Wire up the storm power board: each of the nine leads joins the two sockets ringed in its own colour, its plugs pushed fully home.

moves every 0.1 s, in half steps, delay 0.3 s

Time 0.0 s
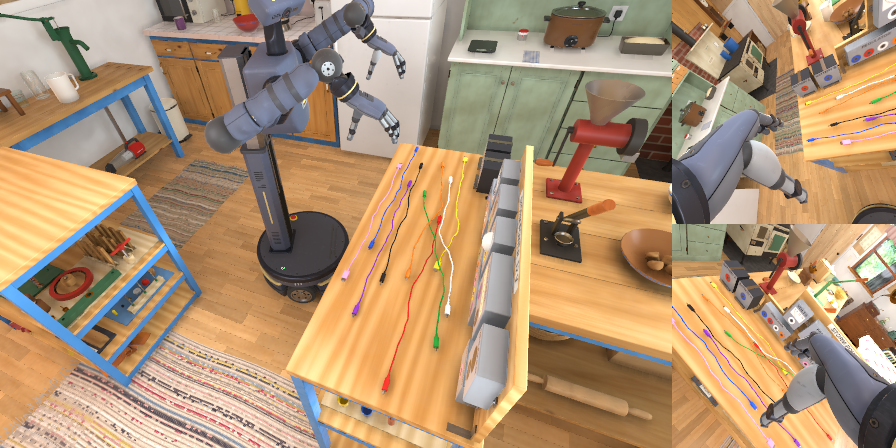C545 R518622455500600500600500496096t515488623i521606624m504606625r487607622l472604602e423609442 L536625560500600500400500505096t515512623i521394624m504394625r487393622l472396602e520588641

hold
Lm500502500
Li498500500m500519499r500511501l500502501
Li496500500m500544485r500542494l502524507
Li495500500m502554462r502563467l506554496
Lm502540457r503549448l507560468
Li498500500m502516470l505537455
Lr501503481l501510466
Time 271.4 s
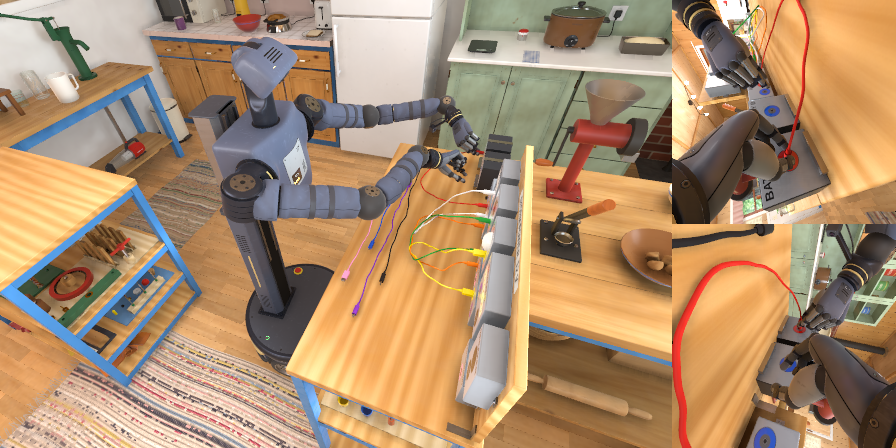C545 R602694497576557469538500593012t516528624i515566625m507544574r490540566l478539559e514656423 L625694536576558471535500594001t515466624i516444625m507457569r490460561l479460555e521669572

L518500490i506534480m500500497l500499498
R503502497 L518500488r500499498
L518500488m500499498r500499498l500499499
L518502488
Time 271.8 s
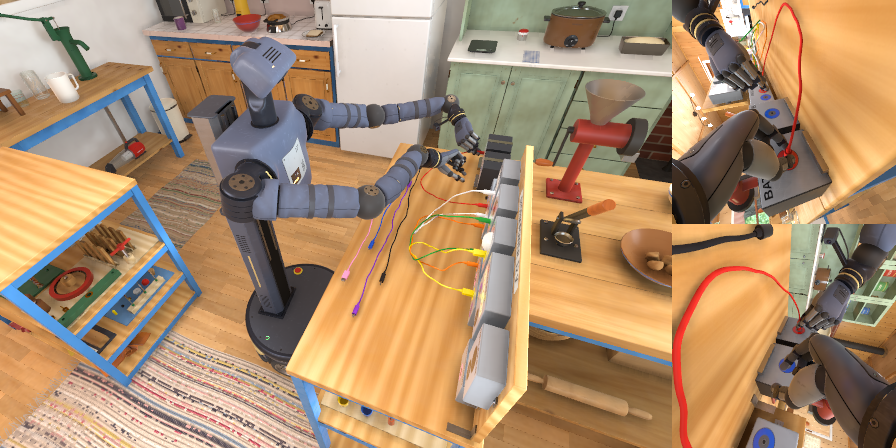C545 R602693498576557469537500593012t516528624i515566625m507544574r490540566l478539559e514656424 L626694536574558464544500590000t516465624i516444625m507457566r490459558l479460553e527667567

R505504495
Lm500499499r499498499l500499500
hold
R506504499 L516504488
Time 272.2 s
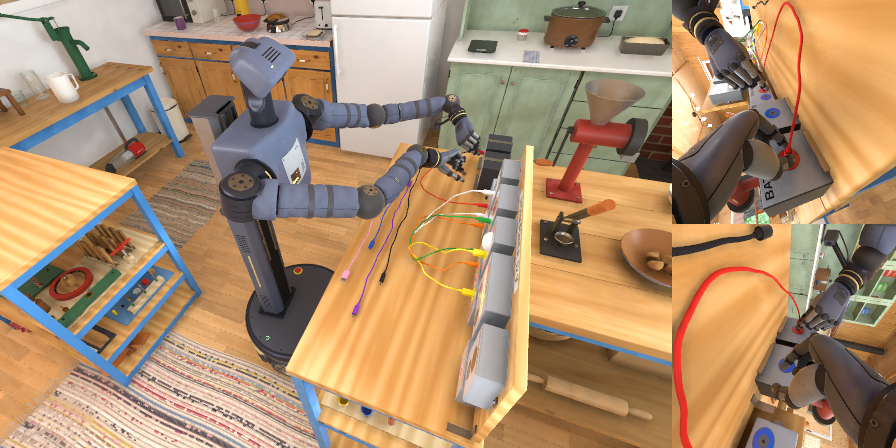C545 R601693498576557469537500593012t516528624i515566625m507544574r490540566l478539559e514655423 L626694536573558464544500590000t517465624i517444625m507456563r490458556l478459551e528666566

L510502492
L505502495
R504504499 L502502498
L498500498
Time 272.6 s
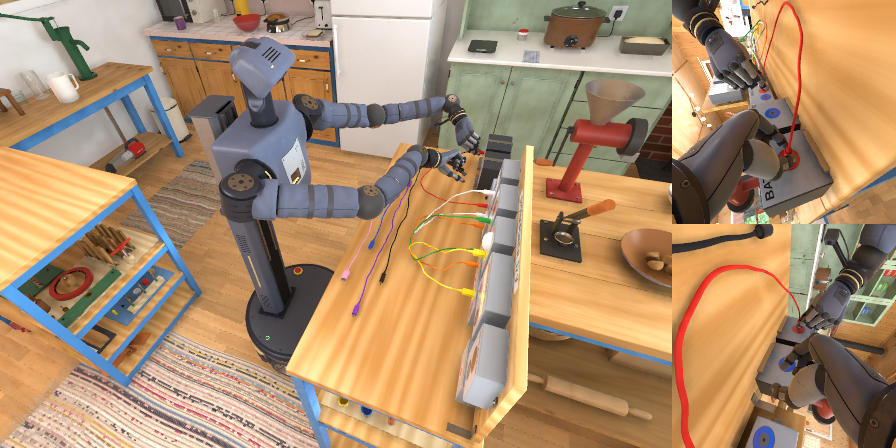C545 R602693497576557469538500593012t516528624i515566625m507544574r490540566l478539559e514656423 L626694536573558464544500590000t517465624i517444625m507455563r490457556l478458551e528666566

L498500498
hold
R500498502 L498500498
hold
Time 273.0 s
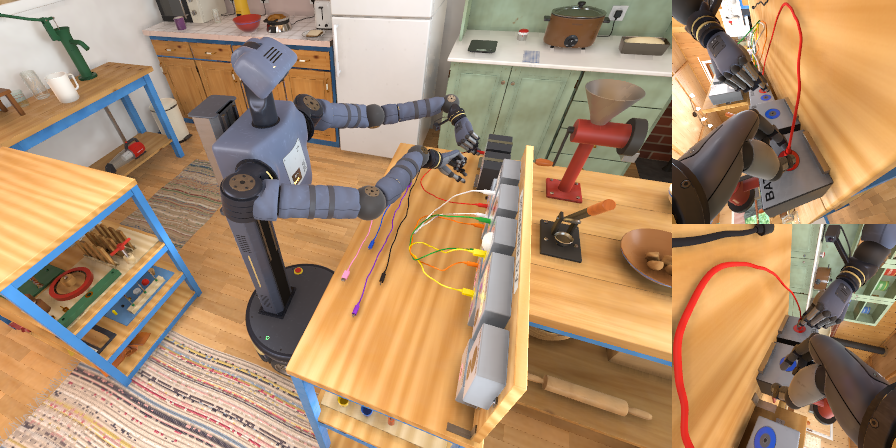C545 R602694497576557469538500593012t516528624i515566625m507544574r490540566l478539559e514656423 L626694536574557464543500590001t516465624i517444625m507455562r490457556l478458551e526667568

R498500500500498500500
R498500498
R500500498500500500500 Lt505466483
hold
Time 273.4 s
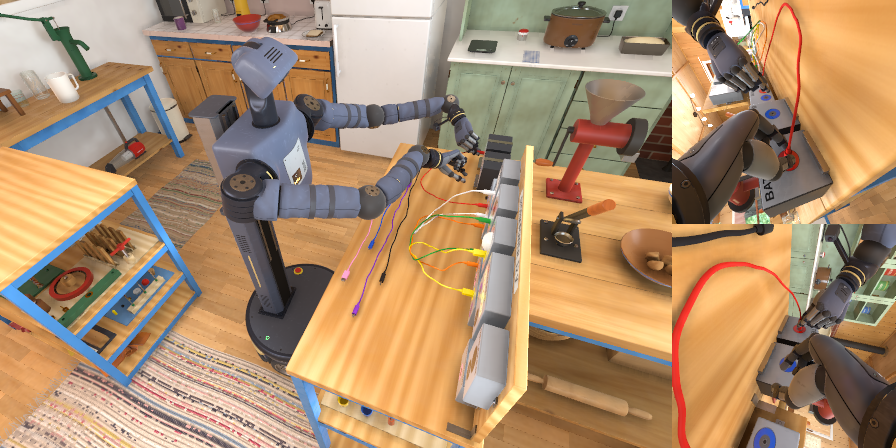C545 R603694497576557469538500593012t516528624i515566625m507544574r490540566l478539559e514655424 L626694536574557464543500590001t516465624i517444625m507455562r490457556l478458551e526667568

R500498498t499498500i500502500 L500500498t503473489i505526487
Lt501491497i501510496
Lt500501500i500499500
Rt500499500 Lt500502500i500498500
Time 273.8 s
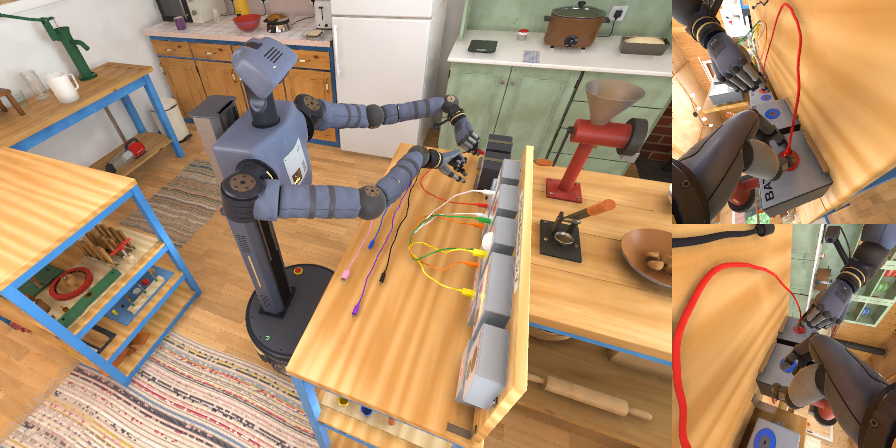C545 R602694497576557469537500593012t516528624i515566625m507544574r490540566l478539559e514656424 L626694536574557464543500590001t516465624i517444625m507455562r490457556l478458551e526667568

Lt500503500i500497500
Lt500503500i500496500
Lt500508500i499490500m500501505r500502504l501502503
Lt500506500m500501504r500501503l500501503
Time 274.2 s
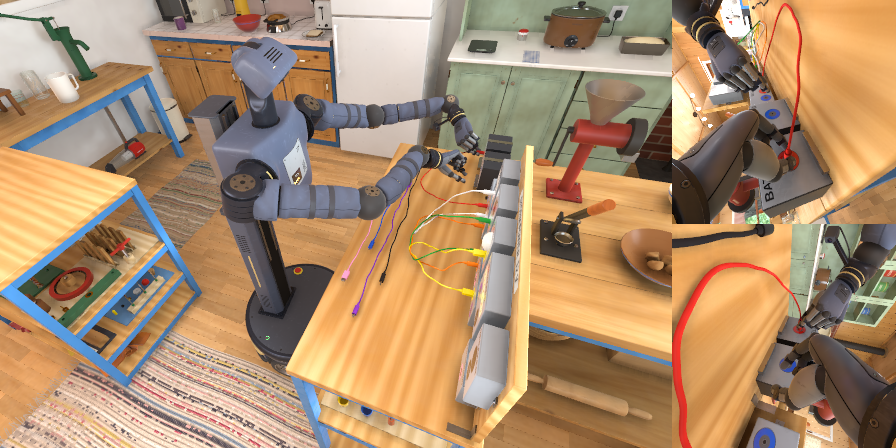C545 R602694497576557470537500593015t515526624i515568625m507544574r490540566l478539559e514655423 L626694536574557464544500590005t516468624i516442626m507455562r490457556l478458551e526667568

Lm499501507r500502506l500502505
Lm499500504r500501504l500501503
R496500501 L495498503m500499504r500500504
R487496505 L474492512m500500502r500500502l501500502
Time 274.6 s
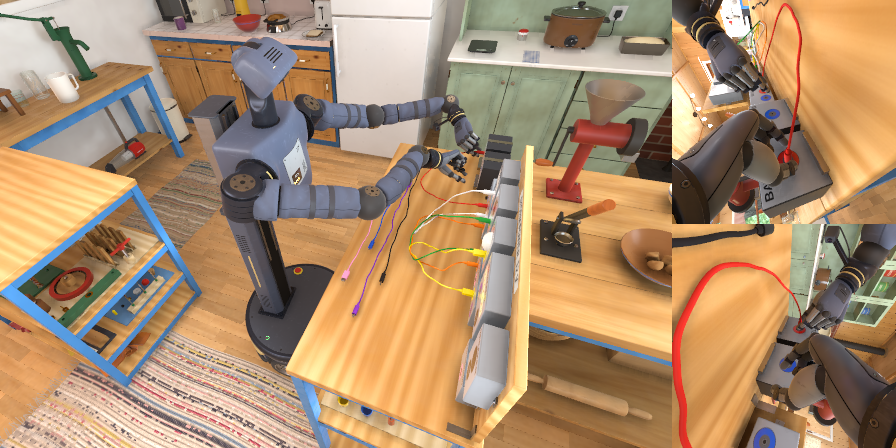C545 R602694497576557470537500593015t515526624i515568625m507544574r490540566l478539559e514655423 L626694536574557464544500590016t515475624i515433625m507456567r490458559l478460554e526667568

R476494510 L450486522500498500500t500499500m500500502r500500502
R464490514 L429480530498490502500m500500502r500500502l501500502
R458486514500502500500 L420476535497480503500m500500502r500500502
R454482506502506502500 L427474531495472503500m500500502l500500501
